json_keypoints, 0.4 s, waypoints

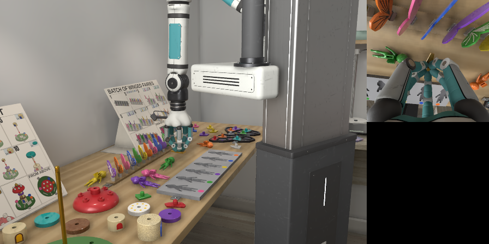R 379 120 42, 1 -1 -100, -23 -97 1, 7, tips 0 -13 146, 14 -4 145, 6 10 145, -5 8 144, -10 -4 144. Base. Camera -652 801 407, 81 -55 -21, -57 -82 -2
{"arm": {"points": [378.3, 120.5, 161.6, 382.1, 132.9, 41.6, 376.0, 106.5, 41.7], "thumb": [0.0, -13.3, 145.6], "index": [13.6, -3.9, 145.2], "middle": [6.2, 9.8, 144.9], "ring": [-5.4, 8.2, 144.4], "little": [-10.1, -3.6, 144.2]}, "base": [0.0, 0.0, 0.000]}

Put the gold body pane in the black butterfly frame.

{"arm": {"points": [393.2, 59.4, 176.5, 390.8, 68.9, 56.5, 395.7, 49.5, 56.6], "thumb": [0.0, -0.8, 138.1], "index": [-4.4, -0.4, 134.2], "middle": [-1.3, -4.2, 134.9], "ring": [3.1, -5.8, 133.4], "little": [4.9, 1.9, 134.2]}}
